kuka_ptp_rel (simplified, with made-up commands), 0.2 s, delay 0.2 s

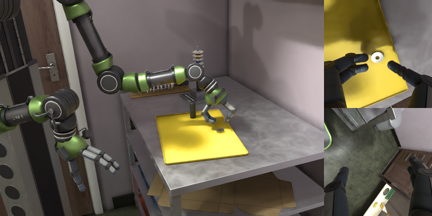R joints 4 -35 141 0 -110 1, 304 -239 904, 57 -6 -82, 82 -7 57, 126, tips 0 -75 146, 12 74 147, -12 74 147. L joints 9 10 89 18 -54 156, 620 273 841, 13 -2 -99, 97 -19 13, 36, tips 0 27 130, 12 -26 130, -12 -26 130. Torso joints 660. Base. Camera 699 -939 1435, -24 89 -39, 97 22 -7

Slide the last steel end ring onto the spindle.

L: GRIP(35.9)
